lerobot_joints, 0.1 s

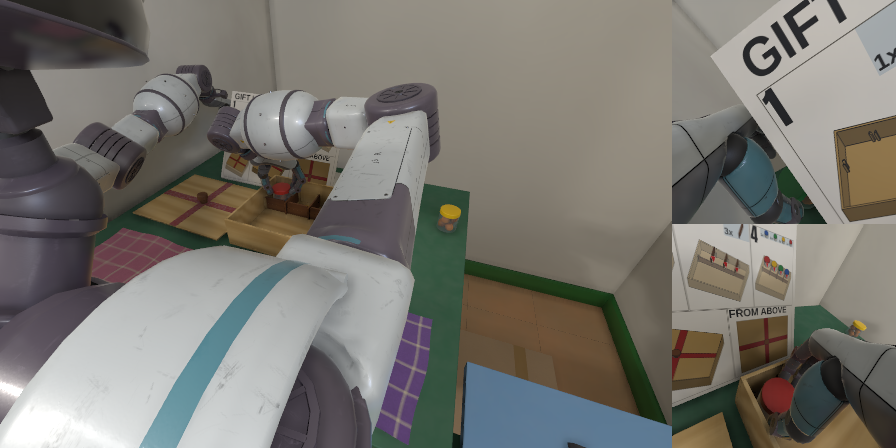R joints 129 6 -104 87 -116 99 -39, 795 129 872, 16 9 -98, 55 -83 1, 46, tips 22 23 153, 30 93 155, 6 86 154. L joints 108 26 -30 32 41 -65 -8, 1068 462 898, 1 1 -100, -100 0 -1, 75, tips 21 -10 153, 30 -106 155, 6 -106 154. Torso joints 340. Base. Camera 28 -269 1376, 77 23 -60, 29 -96 1
{"right_j1.pos": 129.1, "right_j2.pos": 5.7, "right_j3.pos": -104.4, "right_j4.pos": 87.0, "right_j5.pos": -115.7, "right_j6.pos": 98.6, "right_j7.pos": -38.8, "right_grip.pos": 39, "right_thumb_x.pos": 22.3, "right_thumb_y.pos": 23.0, "right_thumb_z.pos": 153.5, "right_index_x.pos": 30.2, "right_index_y.pos": 92.7, "right_index_z.pos": 154.8, "right_middle_x.pos": 5.7, "right_middle_y.pos": 86.0, "right_middle_z.pos": 154.3, "left_j1.pos": 107.6, "left_j2.pos": 25.8, "left_j3.pos": -30.2, "left_j4.pos": 32.4, "left_j5.pos": 41.1, "left_j6.pos": -64.8, "left_j7.pos": -8.3, "left_grip.pos": 63, "left_thumb_x.pos": 20.8, "left_thumb_y.pos": -10.5, "left_thumb_z.pos": 153.0, "left_index_x.pos": 29.8, "left_index_y.pos": -105.8, "left_index_z.pos": 154.8, "left_middle_x.pos": 5.9, "left_middle_y.pos": -105.9, "left_middle_z.pos": 154.4, "t1.pos": 339.6, "forward.pos": 0.0, "left.pos": 0.0, "turn_left.pos": 0.0}

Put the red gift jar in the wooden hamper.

{"right_j1.pos": 129.2, "right_j2.pos": 5.7, "right_j3.pos": -104.4, "right_j4.pos": 87.0, "right_j5.pos": -115.7, "right_j6.pos": 98.6, "right_j7.pos": -38.8, "right_grip.pos": 39, "right_thumb_x.pos": 22.1, "right_thumb_y.pos": 22.7, "right_thumb_z.pos": 153.4, "right_index_x.pos": 30.0, "right_index_y.pos": 93.3, "right_index_z.pos": 154.8, "right_middle_x.pos": 5.8, "right_middle_y.pos": 86.8, "right_middle_z.pos": 154.3, "left_j1.pos": 107.7, "left_j2.pos": 25.8, "left_j3.pos": -30.2, "left_j4.pos": 32.4, "left_j5.pos": 41.1, "left_j6.pos": -64.8, "left_j7.pos": -8.3, "left_grip.pos": 63, "left_thumb_x.pos": 20.9, "left_thumb_y.pos": -11.0, "left_thumb_z.pos": 153.0, "left_index_x.pos": 29.8, "left_index_y.pos": -105.2, "left_index_z.pos": 154.8, "left_middle_x.pos": 5.7, "left_middle_y.pos": -105.5, "left_middle_z.pos": 154.4, "t1.pos": 339.6, "forward.pos": 0.1, "left.pos": 0.0, "turn_left.pos": 0.0}
